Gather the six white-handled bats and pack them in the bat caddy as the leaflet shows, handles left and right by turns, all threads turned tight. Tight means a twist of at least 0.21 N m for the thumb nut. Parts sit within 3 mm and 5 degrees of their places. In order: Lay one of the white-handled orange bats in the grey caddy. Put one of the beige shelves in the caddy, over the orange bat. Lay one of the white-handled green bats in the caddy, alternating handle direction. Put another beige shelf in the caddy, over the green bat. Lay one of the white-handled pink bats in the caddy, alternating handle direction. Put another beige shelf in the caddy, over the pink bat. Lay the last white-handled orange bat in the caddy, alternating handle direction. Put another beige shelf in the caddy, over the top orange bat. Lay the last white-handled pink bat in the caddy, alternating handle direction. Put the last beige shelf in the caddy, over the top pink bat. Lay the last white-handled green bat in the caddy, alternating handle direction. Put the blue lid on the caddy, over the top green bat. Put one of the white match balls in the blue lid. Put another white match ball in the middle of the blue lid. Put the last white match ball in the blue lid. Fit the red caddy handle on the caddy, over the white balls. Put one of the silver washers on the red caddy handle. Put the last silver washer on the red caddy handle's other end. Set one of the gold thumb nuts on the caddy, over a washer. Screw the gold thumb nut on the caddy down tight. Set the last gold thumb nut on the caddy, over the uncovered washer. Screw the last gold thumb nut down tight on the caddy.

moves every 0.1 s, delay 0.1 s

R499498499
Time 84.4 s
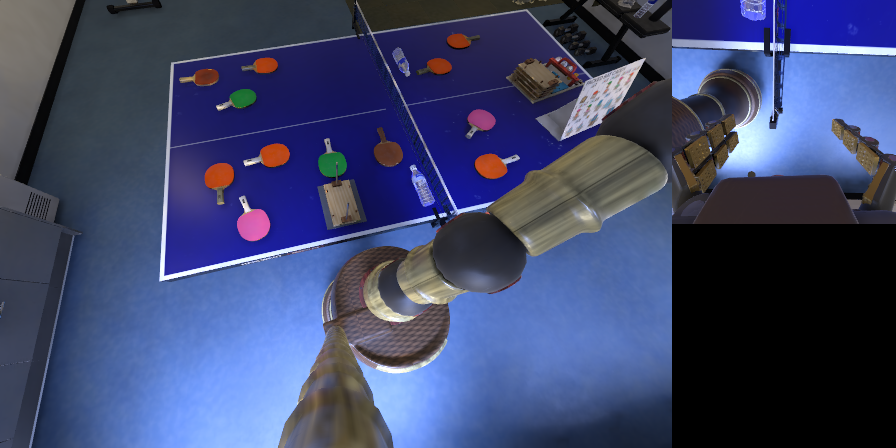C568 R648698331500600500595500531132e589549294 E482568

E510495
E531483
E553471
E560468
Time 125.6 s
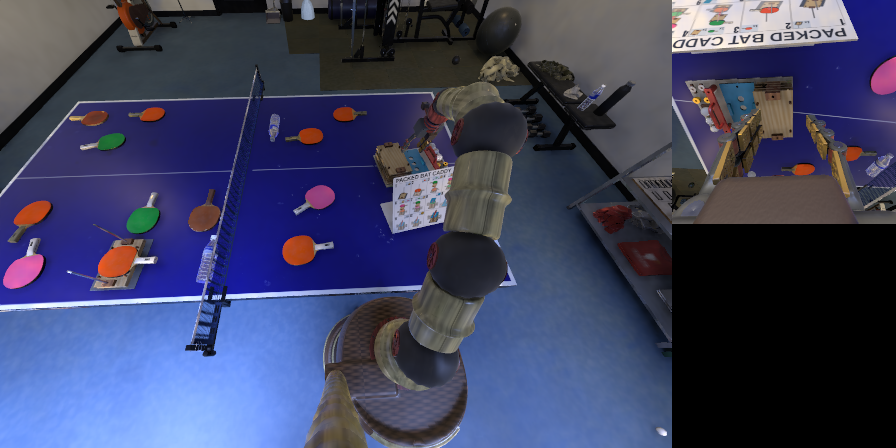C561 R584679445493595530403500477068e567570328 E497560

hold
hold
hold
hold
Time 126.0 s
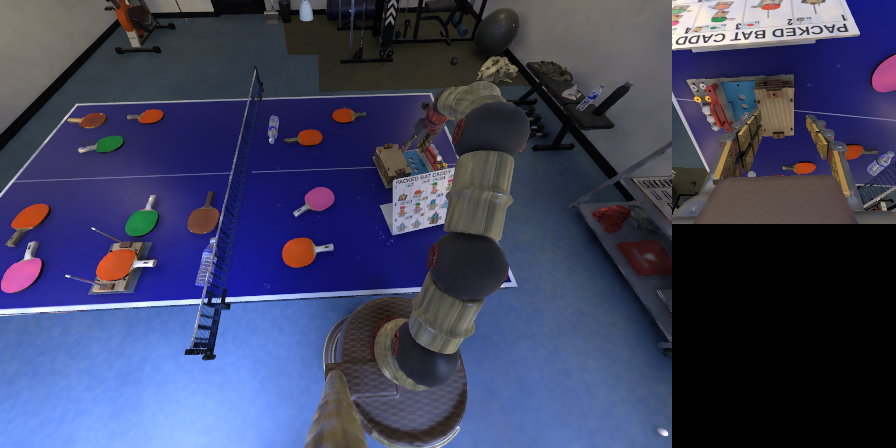C561 R584678446493595531403500477068e567569330 E497560

hold
hold
hold
hold
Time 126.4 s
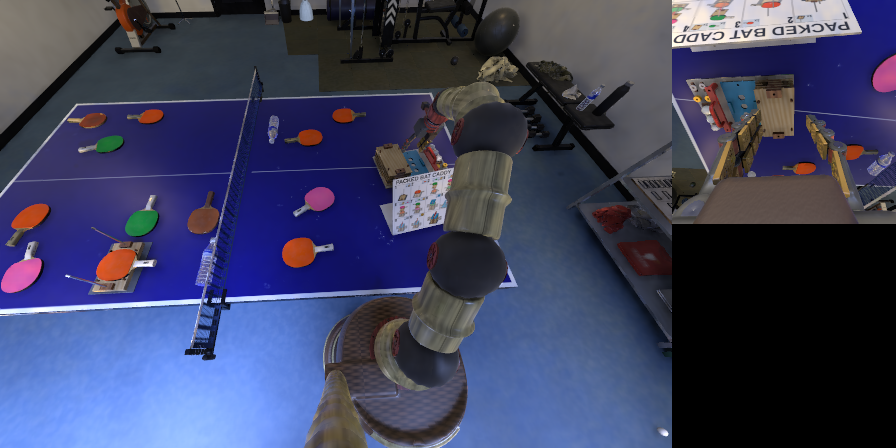C561 R584679446493595530403500477068e567570330 E497560

R500500503
R502504510
R504511520
R506518527
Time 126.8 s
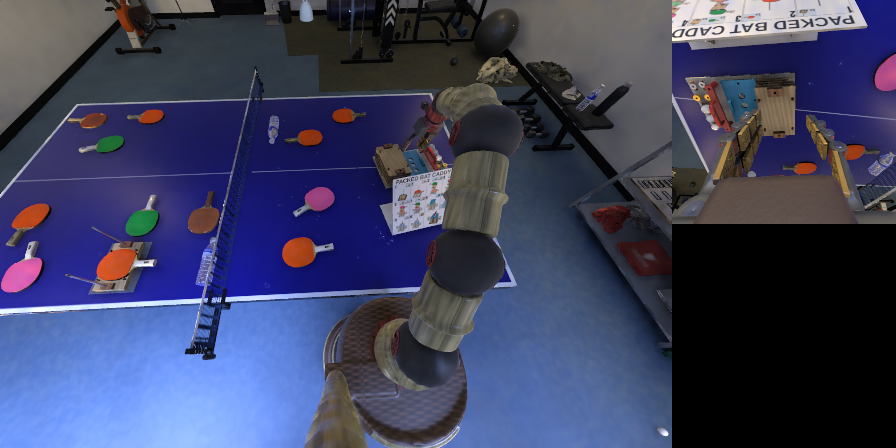C561 R585680450493595530403500477068e567572333 E497560

R507528529
R506536527
R504542519
R502546510501500499500
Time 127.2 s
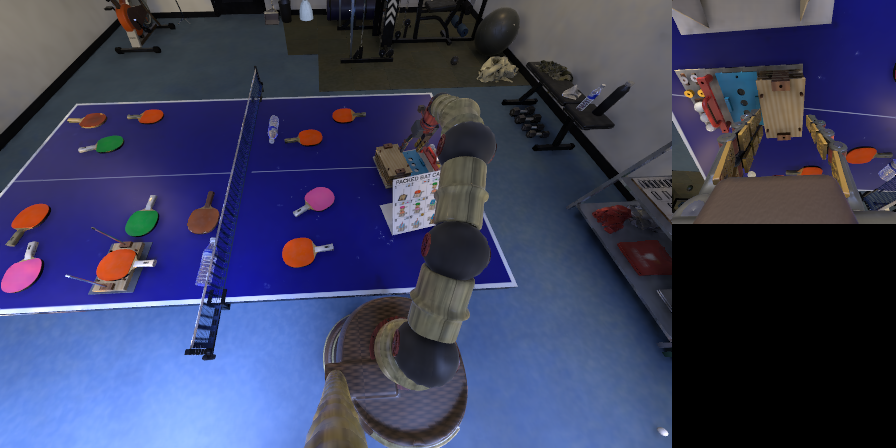C561 R588694461493595529403500477068e569588342 E497560

R500547503
R499547499
R499543498
R499537498501500500500
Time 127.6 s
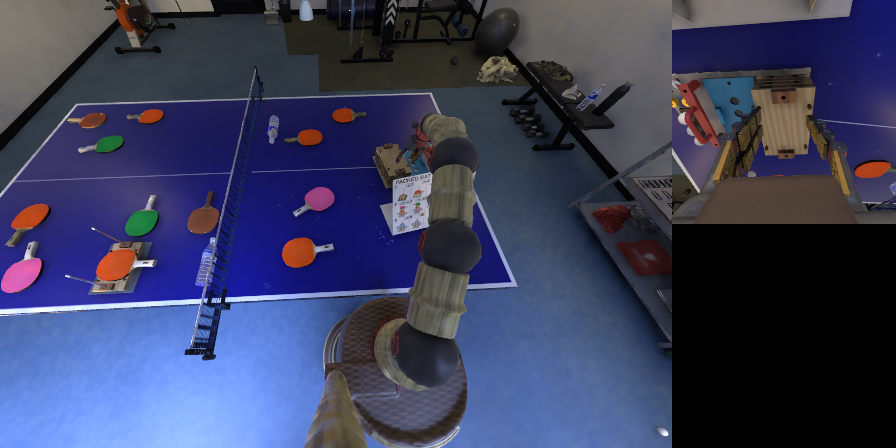C561 R588715463493595529403500477068e571602348 E497560

R499526498
R499516498
R499506499
hold
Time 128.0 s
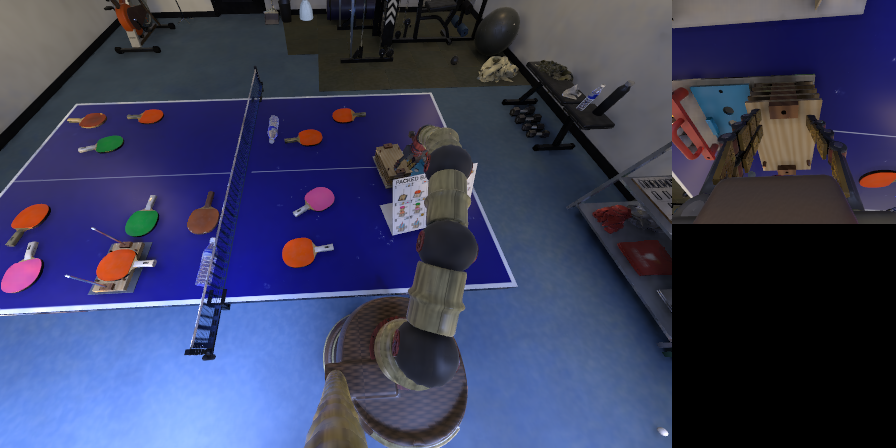C561 R588726463493595530403500477068e571610350 E497560

hold
hold
R499500498
R499501498
R499503499
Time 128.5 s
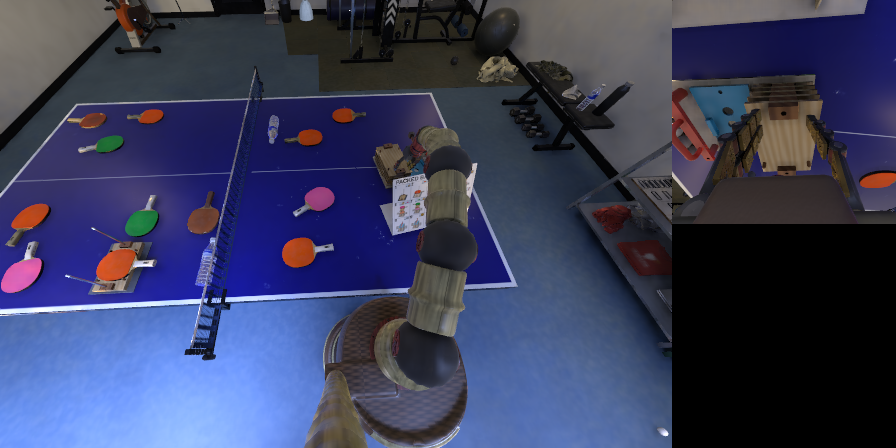C561 R588727463493595530403500477068e571611351 E497560

R499503499
R499503499
R499503499
R499503499
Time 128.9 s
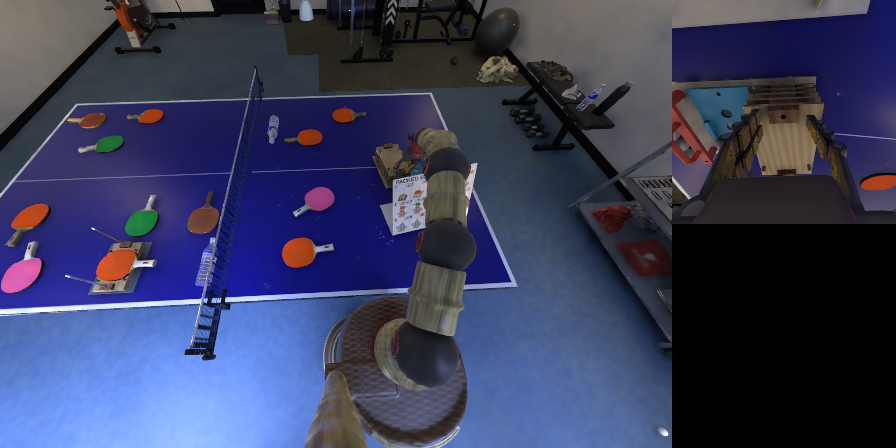C561 R588729463493595530403500477068e571613351 E497560

R499503498
R499503498
R499504498
R499503499
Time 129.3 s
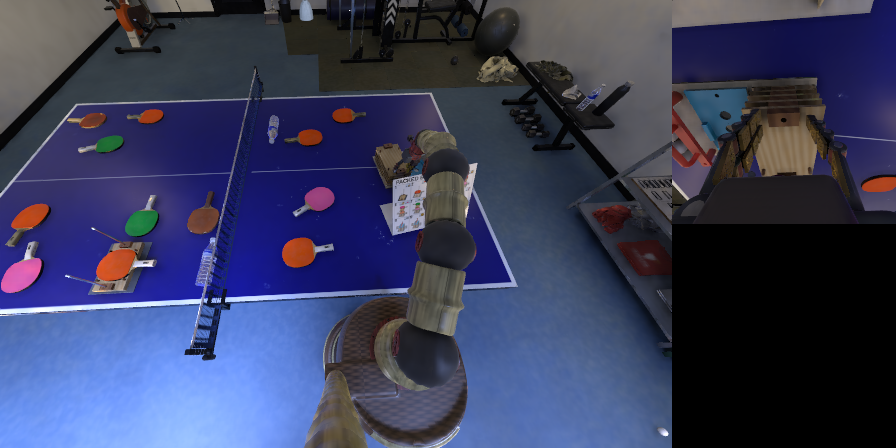C561 R588731463493595530403500477068e571614351 E497560

R499502499
hold
hold
R499498498500500500460
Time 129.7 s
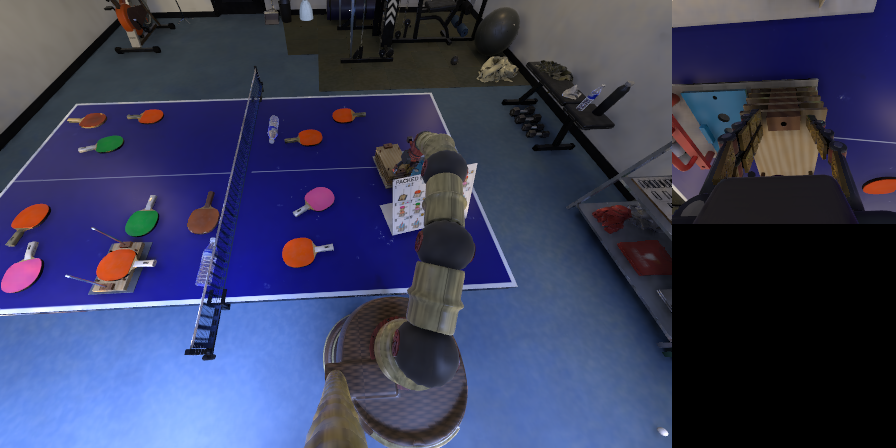C561 R588733463493595530403500477068e572616352 E497560

R499498498500500500460
R499498499500500500460
hold
hold
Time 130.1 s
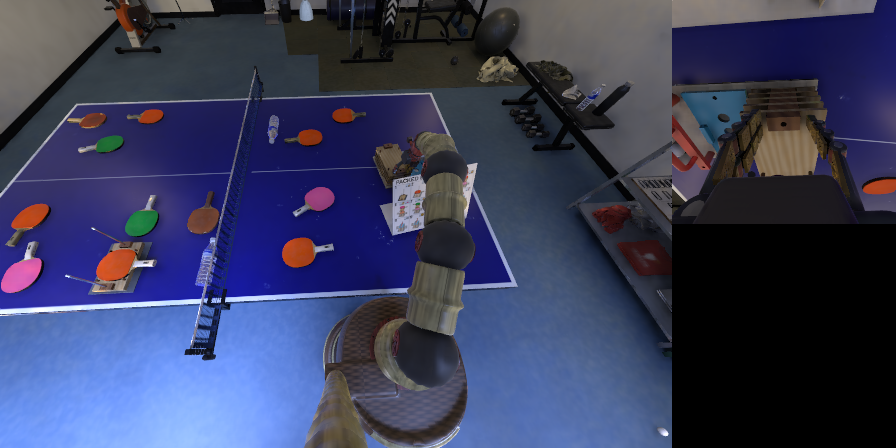C561 R588733463493595530403500477068e572616352 E497560

R499498498501500500460
R499498498501500500460
R499497498500500500460
R499497498500500500490
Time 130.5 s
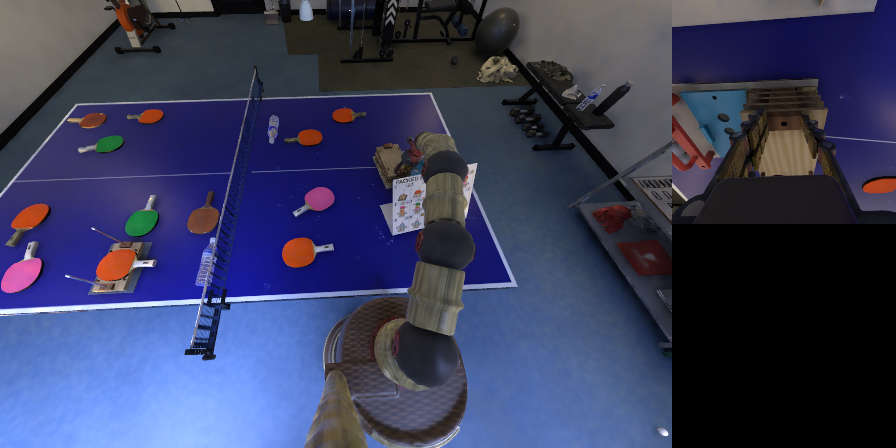C561 R588733463493595530403500477050e572615352 E497560

R499498498500500500490
R499498499500500500490
hold
hold
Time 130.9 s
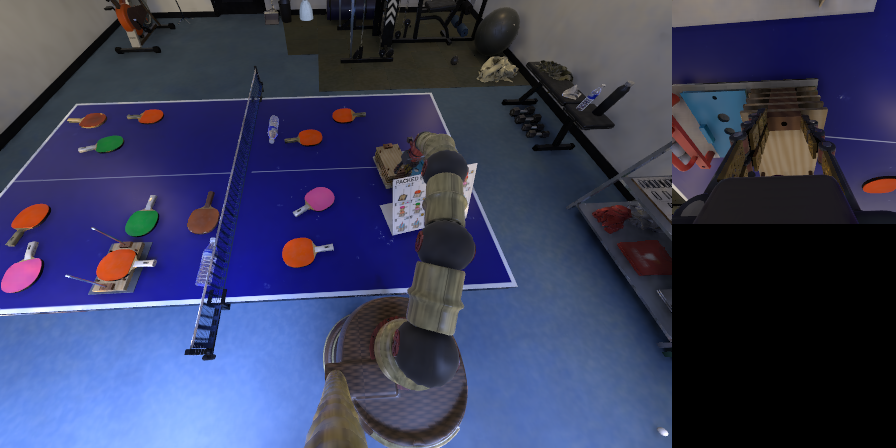C561 R588733463493595530403500477049e572615352 E497560

hold
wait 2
R499494498
R499491498
R499487499
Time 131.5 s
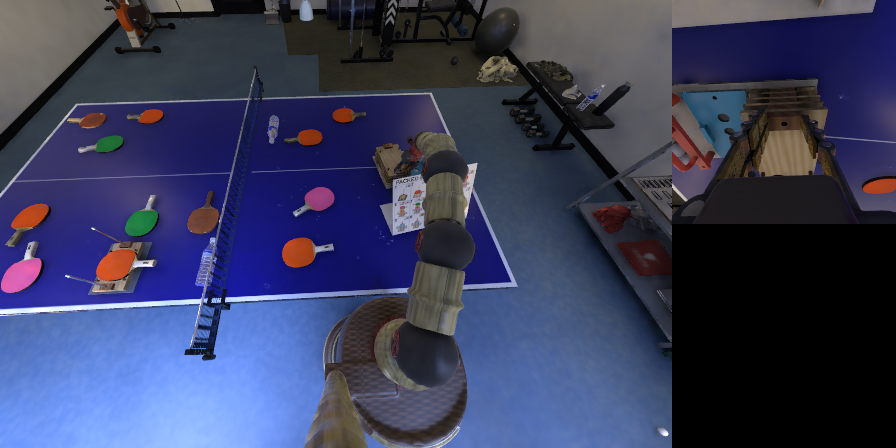C561 R588733463493595530403500477049e572615352 E497560

R499485498
R499482497
R499479495
R498474494
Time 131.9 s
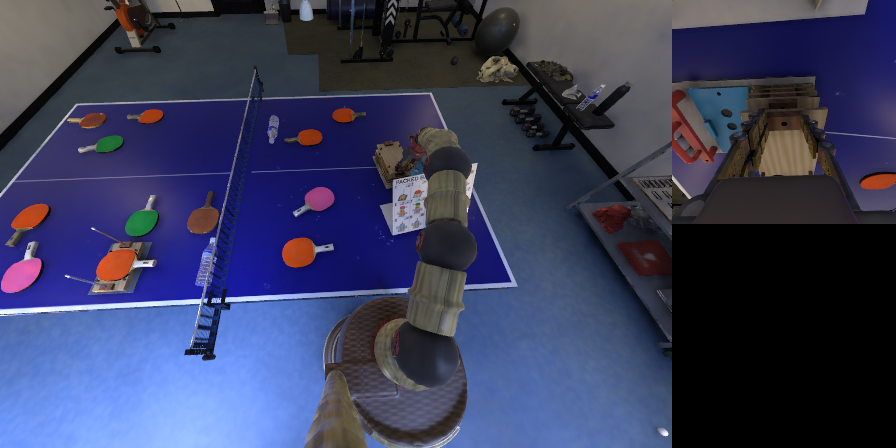C561 R588727463493595530403500477049e571611351 E497560

R498469493
R497463492
R497458492
R497454491
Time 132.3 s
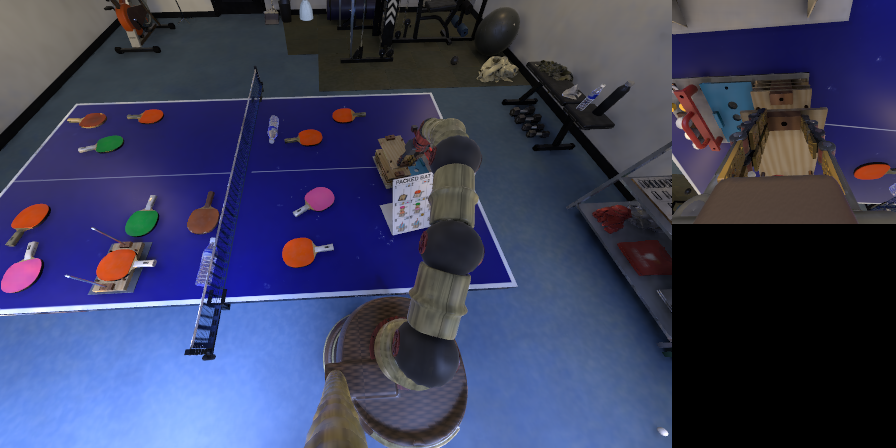C561 R587714460493595530403500477049e571601347 E497560

R497451490
R496453489500499500500
R494457489500497500500
R491465489500494500500
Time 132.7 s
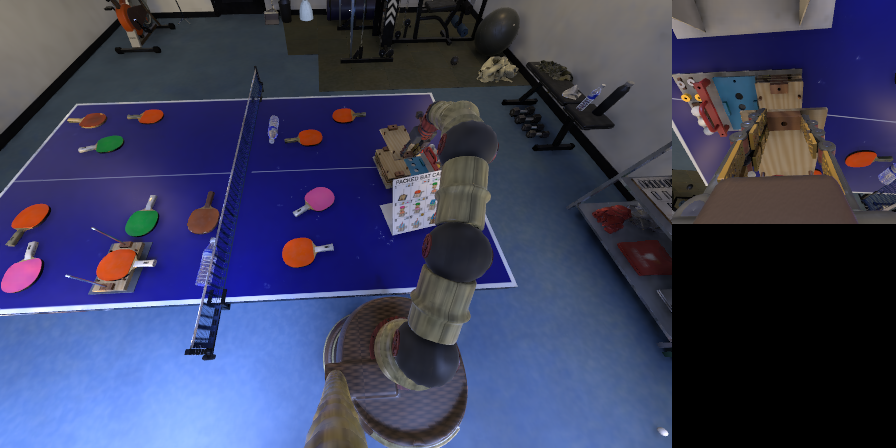C561 R586694457493595530403500476049e569587341 E497560

R489471490500492501500
R487479489500490501500
R484483488500487500500
R480489487500484500500
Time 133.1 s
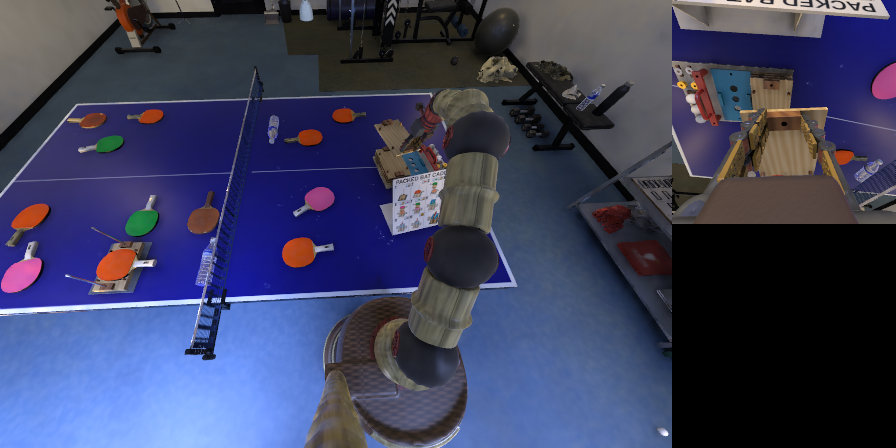C561 R582684453489595529407500463049e568578337 E497560

R478493486501482500500
R476496485501480500500
R473496484500477500500
R470496482500475501500
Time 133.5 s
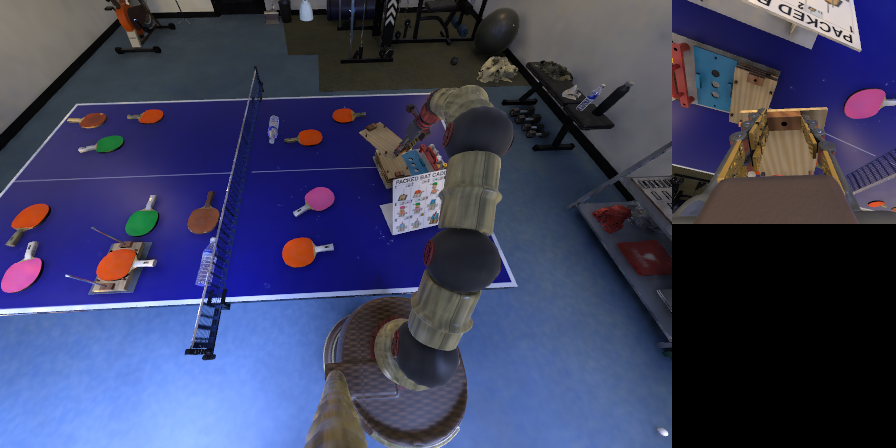C561 R572682447481595525421501438049e565574334 E497560

R468496481500473501500
R466497479500471500500
R465496479500471500500
R465496479500471501500
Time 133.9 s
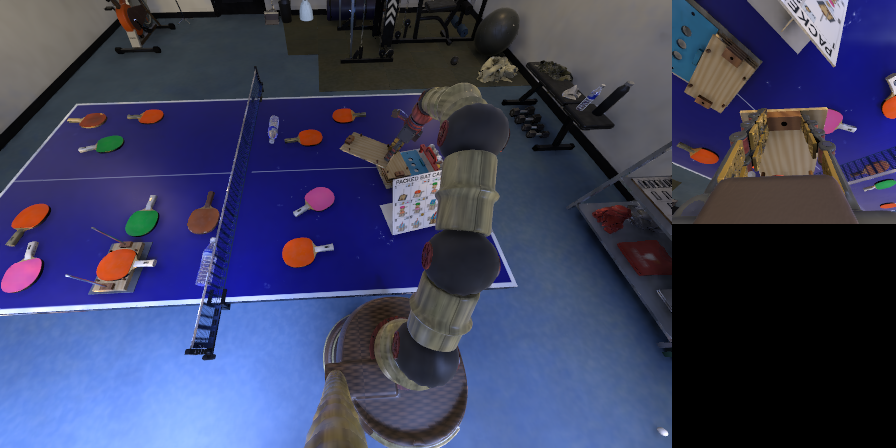C561 R558681439473595515454501411049e562572333 E497560

R466496479500470501500
R466497479500470501500
R466497479500470501500
R466496479500470500500
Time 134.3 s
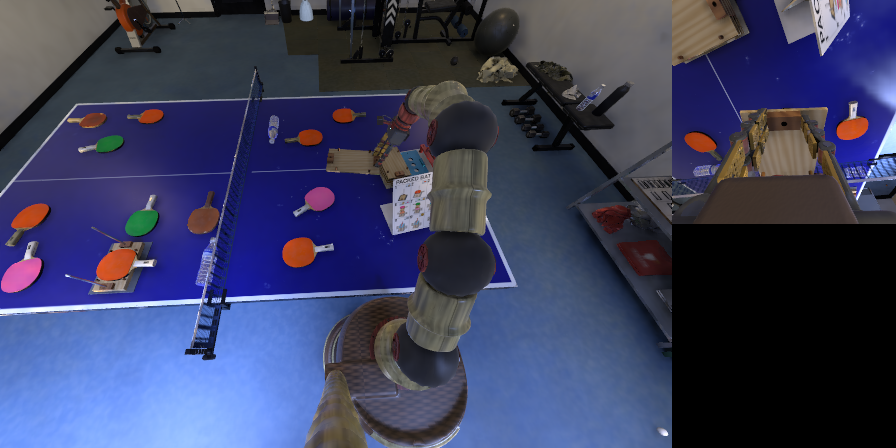C561 R544680430469595501497501400049e556571332 E497560

R466496479500470500500
R466496478499471501500
R467496478499471501500
R467496479500470501500
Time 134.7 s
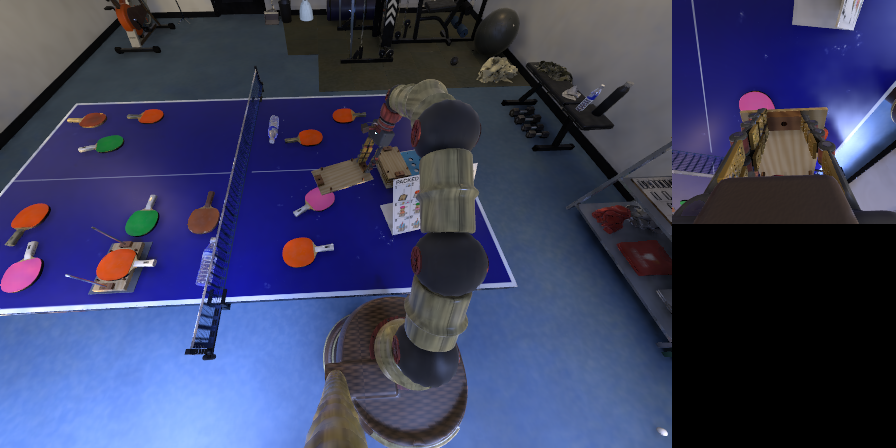C561 R529680421472595487541500409049e549570333 E497560

R467496480500470501500
R467496480500471501500
R469496480499472500500
R471496480499473500500
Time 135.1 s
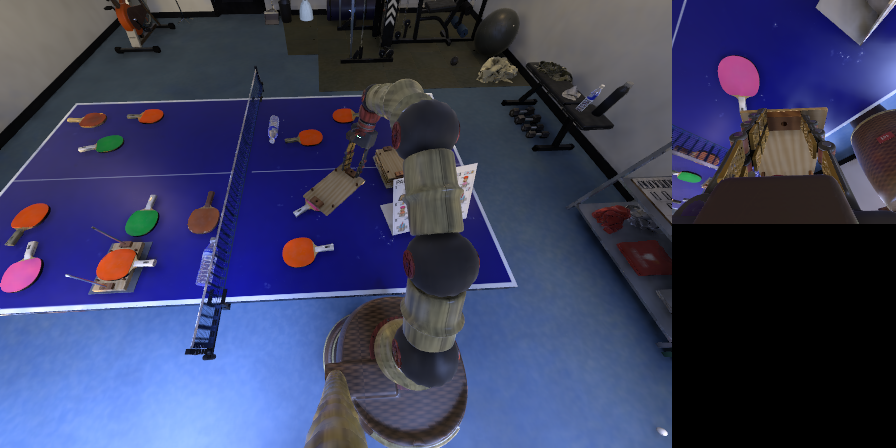C561 R515679413480595477577500436049e540570332 E497560

R473496482499475501500
R475496484500477501500
R478497485500479501500
R481497486499482501500
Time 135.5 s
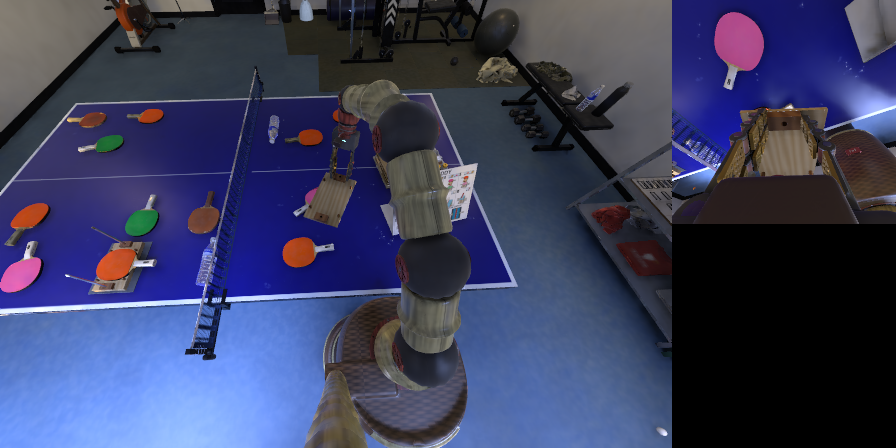C561 R503678406491595471595500469049e531569330 E497560

R483497488499484501500
R485497490499486500500
R487497491499488500500
R490497492499490500500
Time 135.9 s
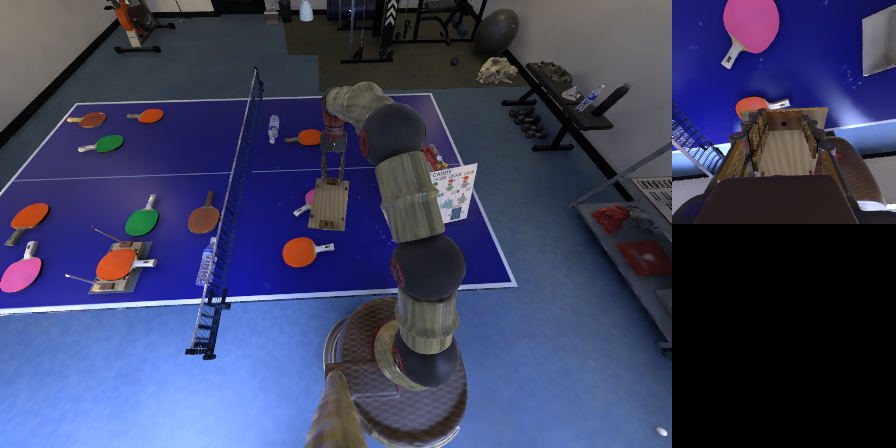C561 R496678402498595469600500493049e525569329 E497560

R493497493499492501500
R495497495499495501500
R497498496500497500500
R499498498500498500500
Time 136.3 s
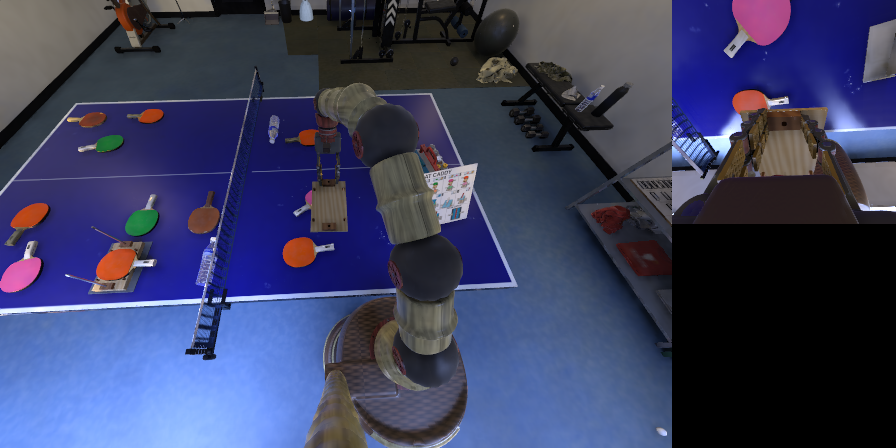C561 R492677400501595469600500503049e522569328 E497560

hold
hold
hold
hold
hold
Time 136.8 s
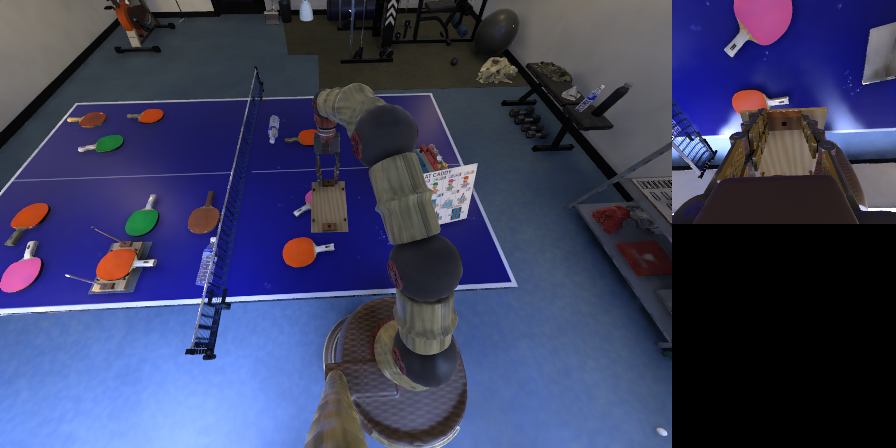C561 R492677400501595469600500505049e522569328 E497560

R503497498
hold
hold
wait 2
R501498499 B500501500
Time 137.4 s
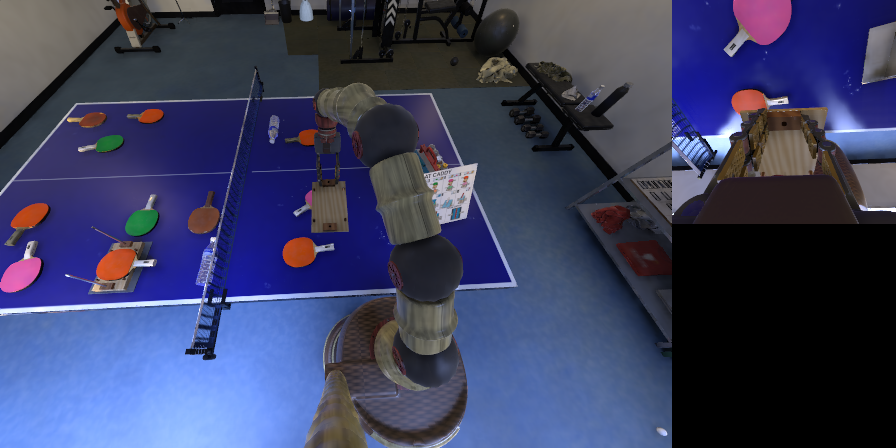C561 R492677399501595469600500505049e522569328 E497560

B499504500
B497508500
B495512500
B493517500
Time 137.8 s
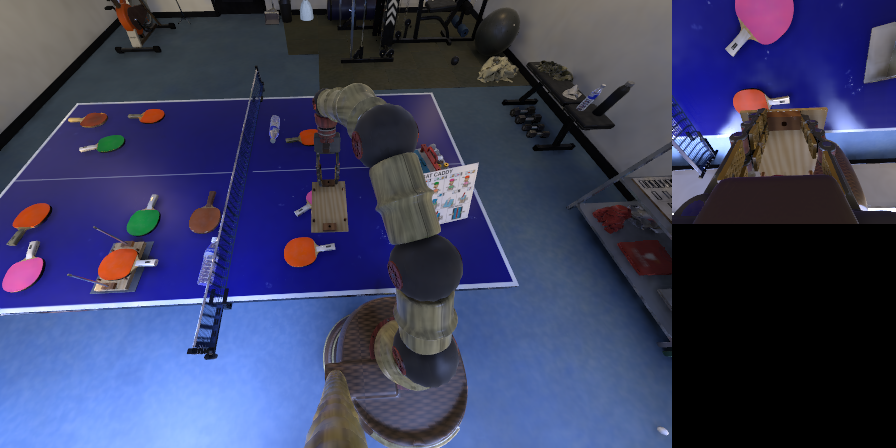C561 R492678399501595469600501505049e522569328 E497560

B492521500
B490525500
B489529500
B487532500
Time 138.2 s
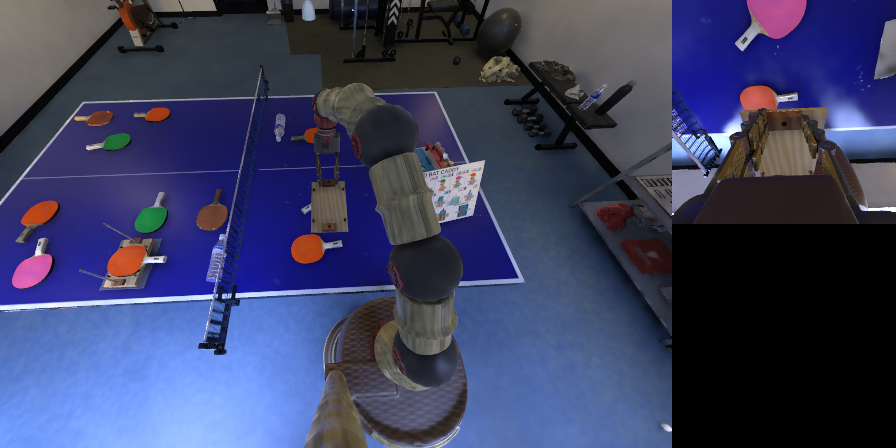C561 R492677399501595469600500505049e523569328 E497560

B486536500
B485539500
B483542500
B482545500
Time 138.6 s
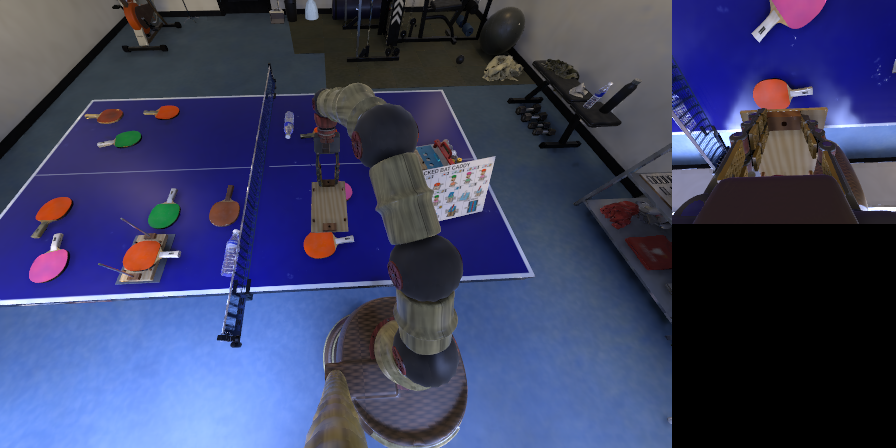C561 R492677399501595469600500505049e524569329 E497560

B482548500
B481550500
B480551500
B479553500
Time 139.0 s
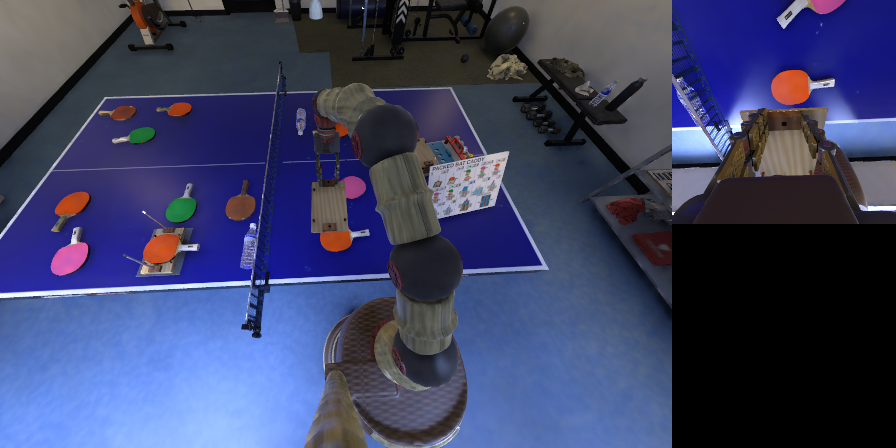C561 R492677399501595469600500505049e525569329 E497560

B479554500
B478555500
B478555500
B478555500
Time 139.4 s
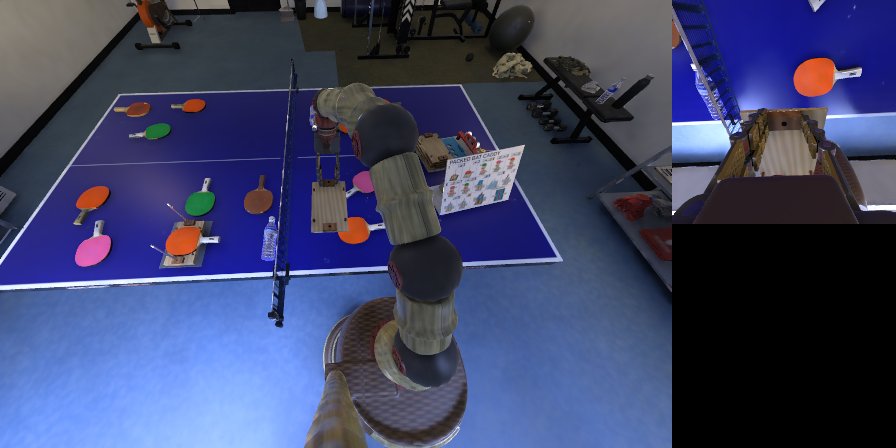C561 R492677399501595469600500505049e525569329 E497560

B479555500
B479555500
B479554500
B479553500
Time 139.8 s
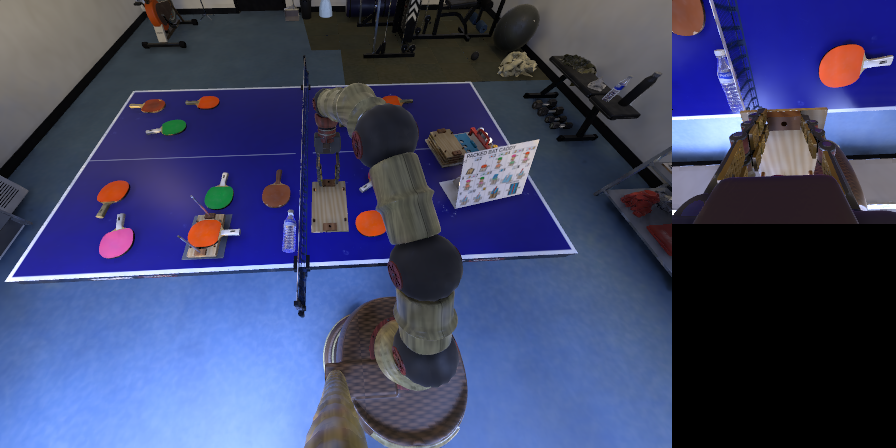C561 R492677400501595469600500505049e525569329 E497560

B480551500
B481549500
B482547500
B483544500
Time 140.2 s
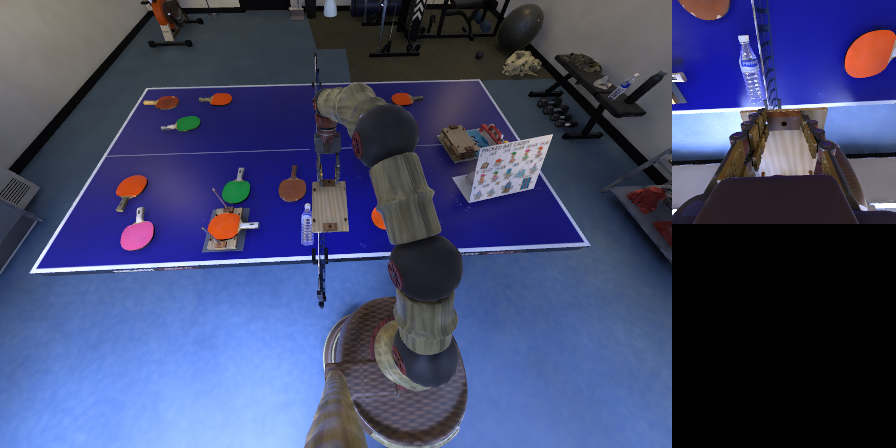C561 R493677400501595469600500505049e525569329 E497560

B484541500
B485538500
B486535500
B487532500
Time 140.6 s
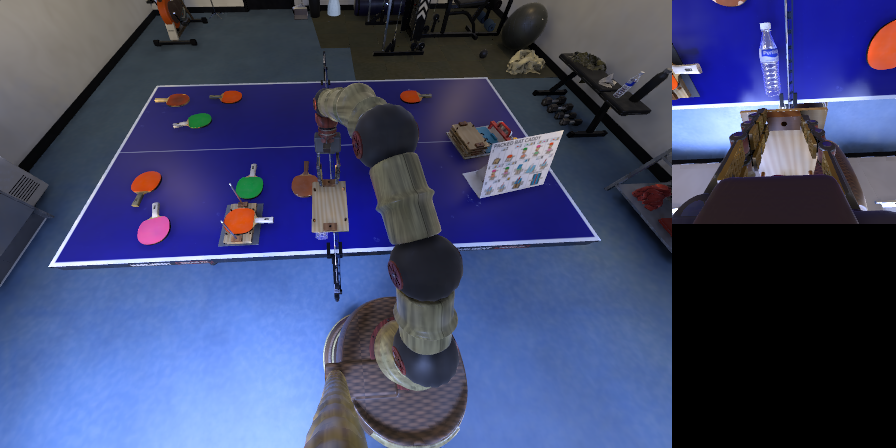C561 R493677400501595469600500505049e525569329 E497560

B489528499
B491524499
B492520500
B494516500
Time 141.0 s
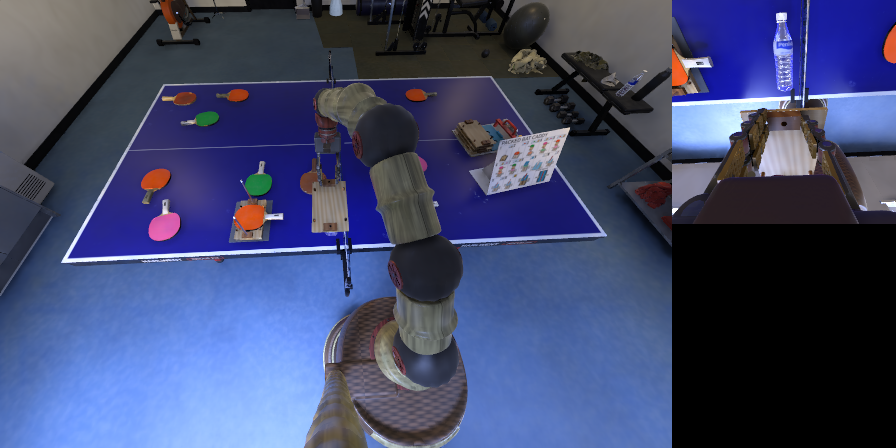C561 R493677400501595469600500505049e524569329 E497560

B496511500
B497507500
B499504500
B500509500
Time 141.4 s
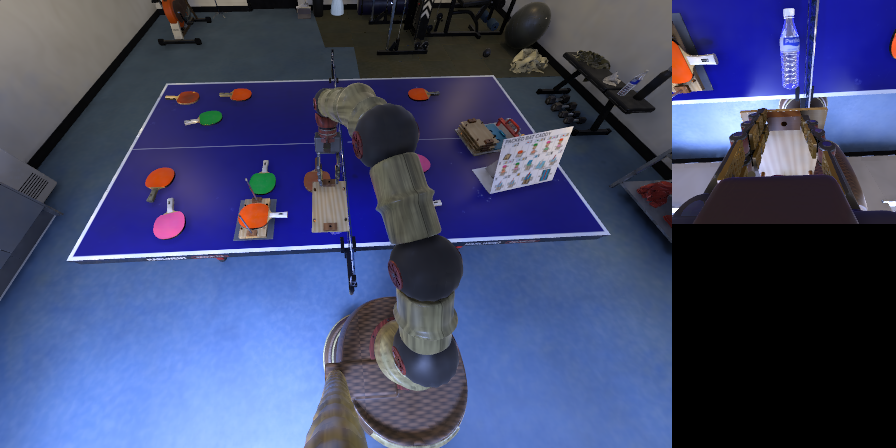C561 R493677400501595469600500505049e523569328 E497560

B500521500
B500534500
B500543500
B500544500
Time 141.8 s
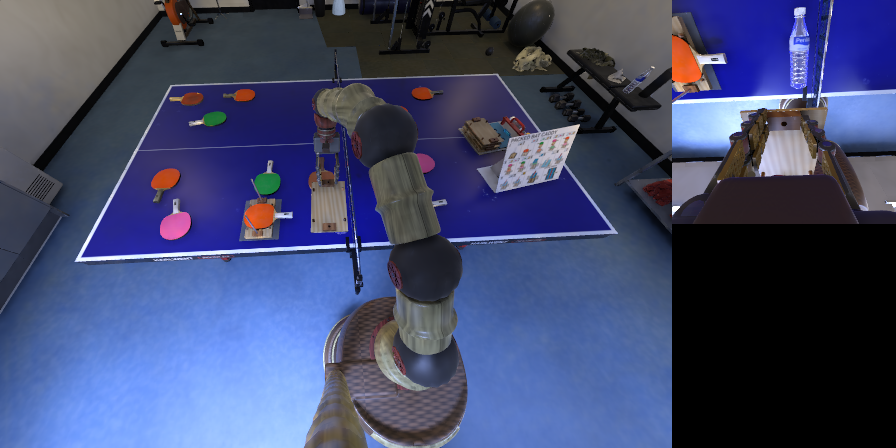C561 R491677399500595469600501505049e522569328 E497560

B500538500
B500527500
B500513500
B501509500
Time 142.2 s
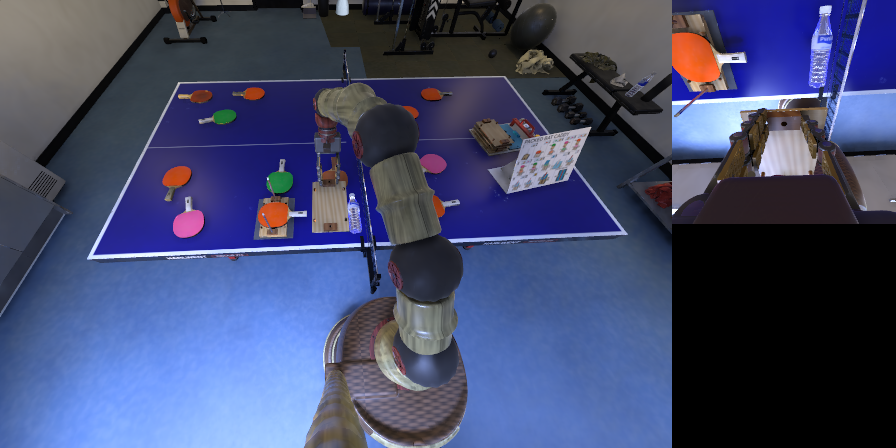C561 R494677400502595469600500505049e526569328 E497560

B503517500
B505530500
B507542500
B508551500
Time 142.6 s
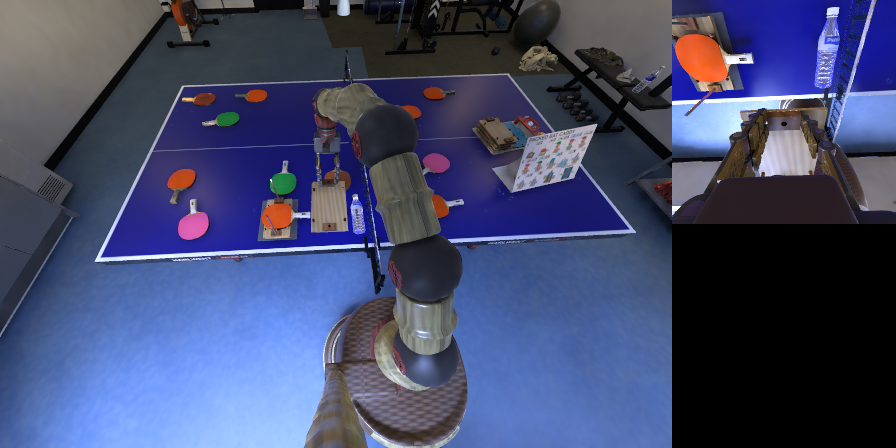C561 R490677400500595469600501505049e521570328 E497560

B509558500
B510561500
B510562500
B509560501
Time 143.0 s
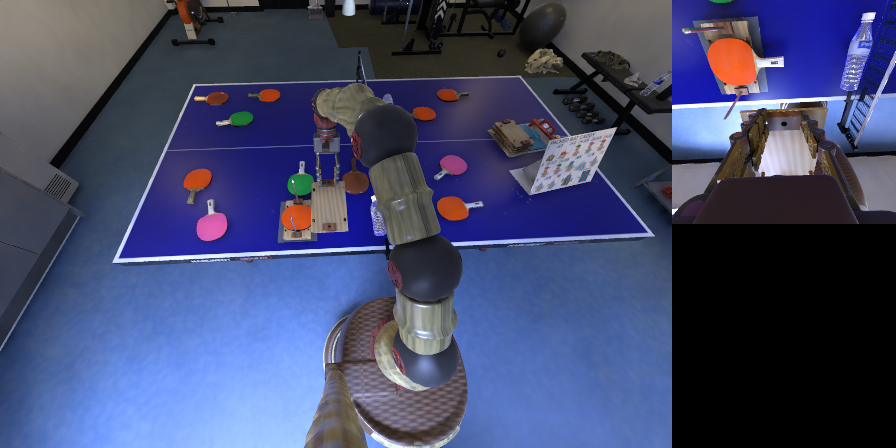C561 R492677400501595469600500505049e526569328 E497560

B509556501
B508549500
B506539500
B504527500
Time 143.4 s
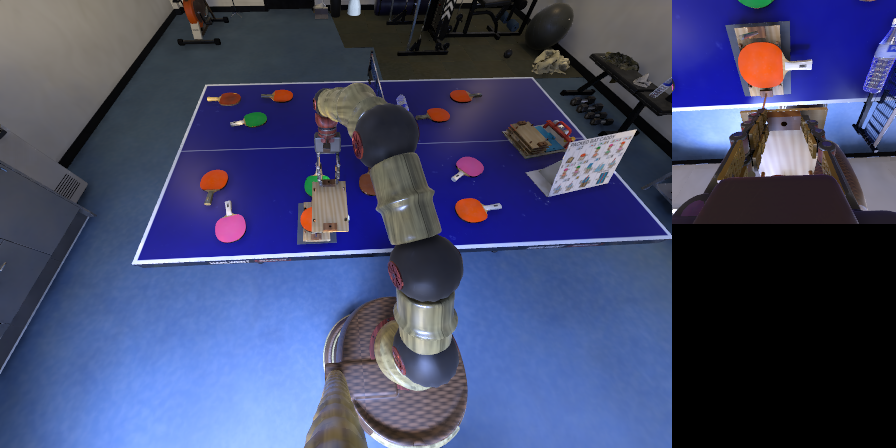C561 R493677399501595469600500505049e526569327 E497560

B502514500
B503505500
B507503500
B514505500
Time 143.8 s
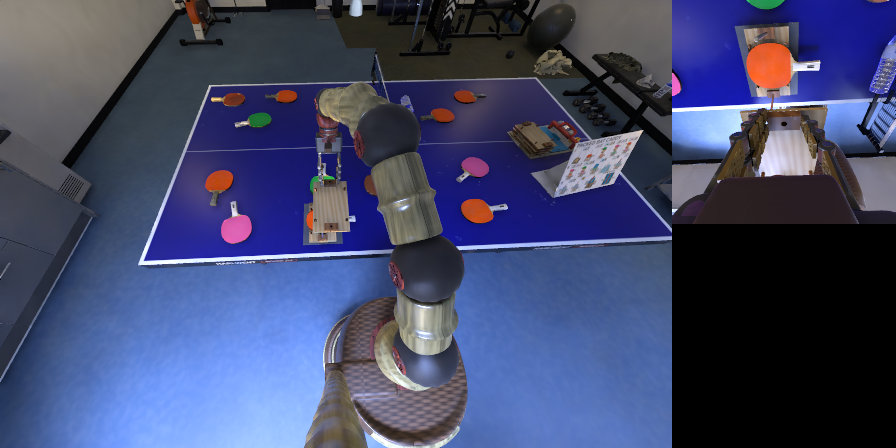C560 R494677400501595469600501504049e523569328 E497560

B521508500
B527510500
B530512500
B530512500
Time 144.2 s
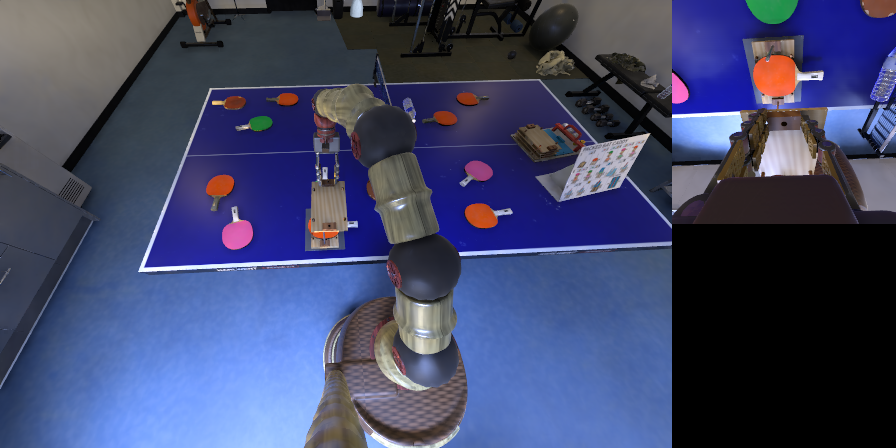C561 R492678400501595469600500505049e522570328 E497560

B529511500
B526510500
B521508500
B515506500
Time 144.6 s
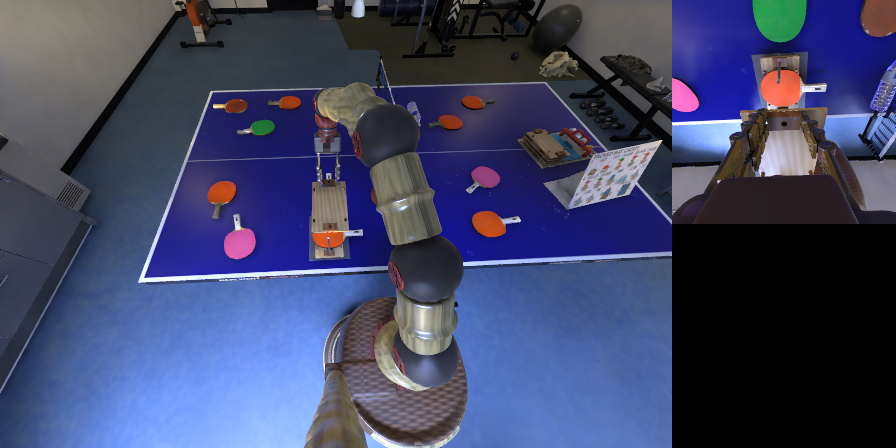C561 R493677399501595469600500505049e523569326 E497560

B508503500
hold
hold
hold
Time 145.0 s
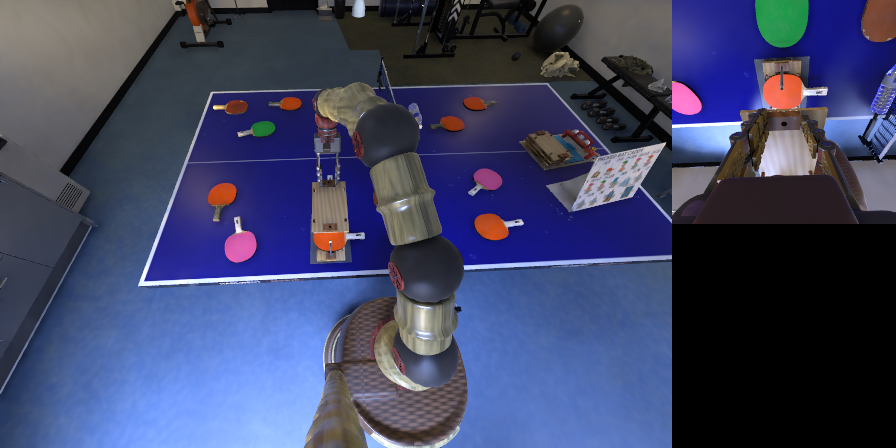C561 R493677399501595469600500505049e523568327 E497560

hold
hold
hold
hold
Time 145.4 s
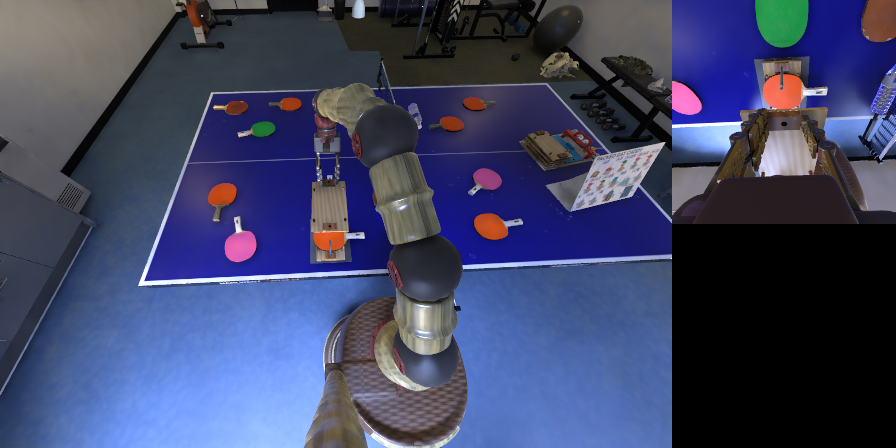C561 R492678400501595469600500505049e522569328 E497560

hold
R501500497
R501505496
R501510493
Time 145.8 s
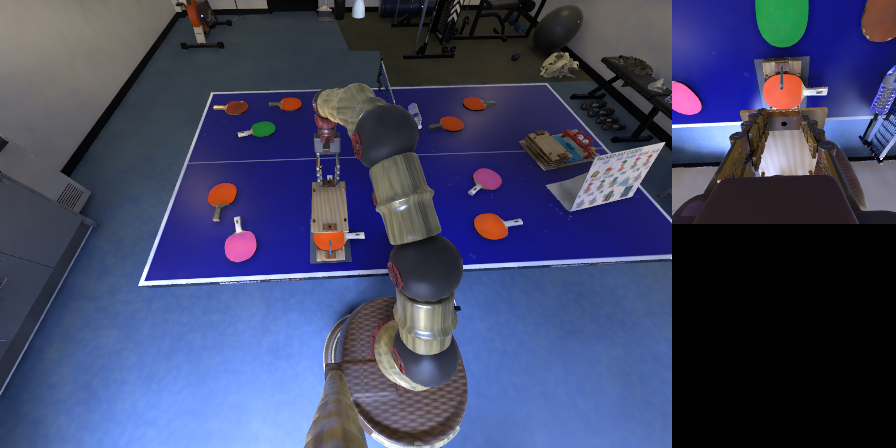C561 R492678399501595469600500505049e522569328 E497560

R501514491500500501500
R501518488500499501500
R501521486500499501500
R500522487501499501500
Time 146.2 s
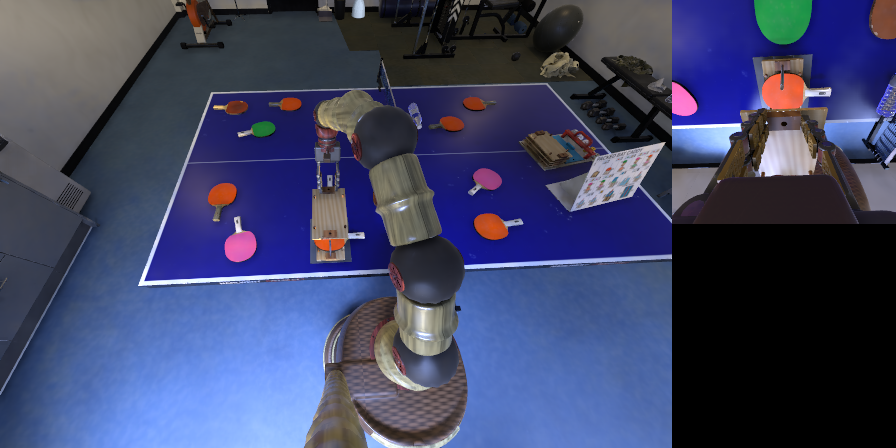C561 R492686395500595470600501505049e522570327 E497560

R501521488
R501518492
R501515496
R501511498
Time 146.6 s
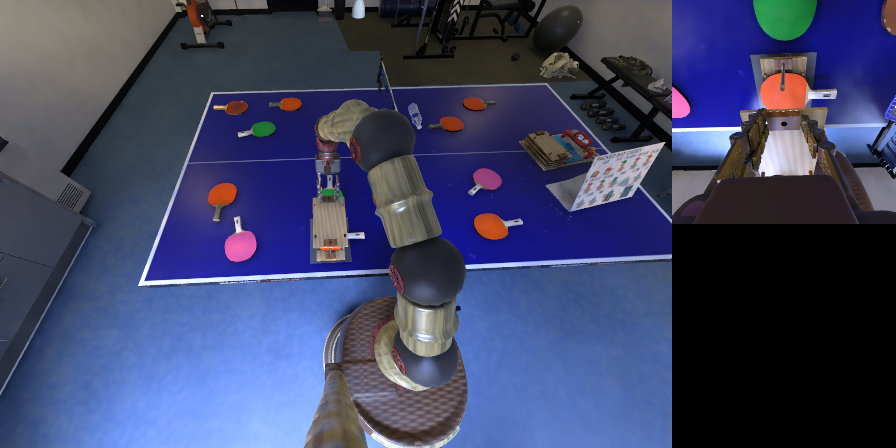C561 R492695392500596471600502506049e521571327 E497560

R501507499
hold
hold
hold
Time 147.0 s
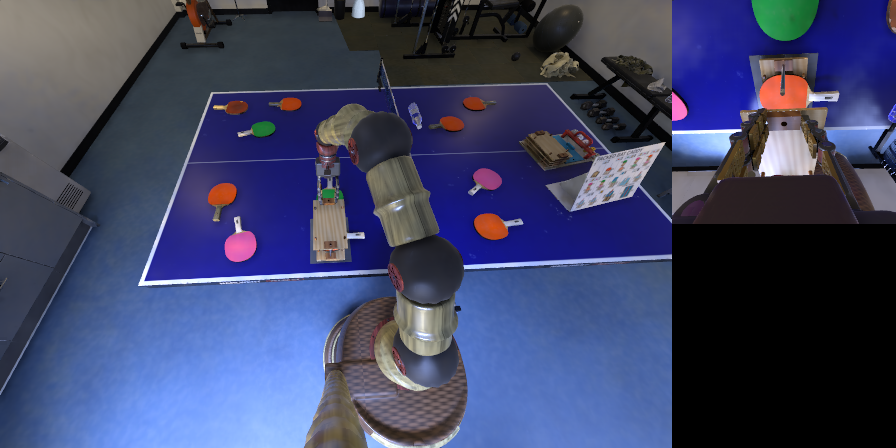C561 R492699392500596471600502506049e521573328 E497560

hold
R501499502
R501499505
R500500509
